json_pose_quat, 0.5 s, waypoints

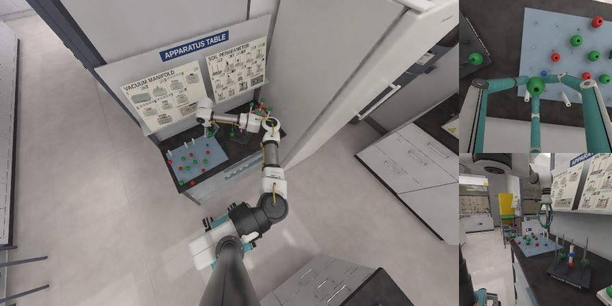R 636 -180 177, 0 1 -100, 31 95 1, 29, tips 0 -19 199, 18 11 199, -19 11 199. Base. Camera 37 -34 1110, 39 -20 -90, -45 -89 0
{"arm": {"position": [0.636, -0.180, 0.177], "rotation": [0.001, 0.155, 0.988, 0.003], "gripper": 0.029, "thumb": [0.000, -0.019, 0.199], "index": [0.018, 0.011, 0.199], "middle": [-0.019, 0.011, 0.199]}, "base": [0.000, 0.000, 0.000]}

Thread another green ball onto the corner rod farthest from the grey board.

{"arm": {"position": [0.632, -0.310, 0.209], "rotation": [0.000, 0.251, 0.968, 0.000], "gripper": 0.014, "thumb": [0.000, -0.009, 0.196], "index": [0.005, 0.003, 0.194], "middle": [-0.003, 0.002, 0.194]}}
